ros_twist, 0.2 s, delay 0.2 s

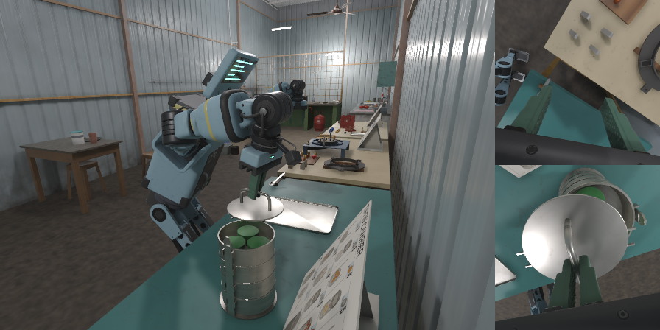R 413 -650 285, -22 12 -97, -43 -90 -1, 7. L 499 426 319, 0 0 -100, 99 12 0, 62. Base. Camera 516 -1255 534, -19 94 -28, 98 18 -3

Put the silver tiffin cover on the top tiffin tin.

right_twist: {linear: {x: -0.009, y: -0.014, z: -0.067}, angular: {x: 0.01, y: 0.02, z: 0.03}}
right_gripper: {position: 0.000}
left_twist: {linear: {x: 0.000, y: 0.000, z: 0.000}, angular: {x: 0.00, y: 0.00, z: 0.00}}
left_gripper: {position: 0.062}
cmd_vel: {linear: {x: 0.000, y: 0.000}, angular: {z: 0.00}}
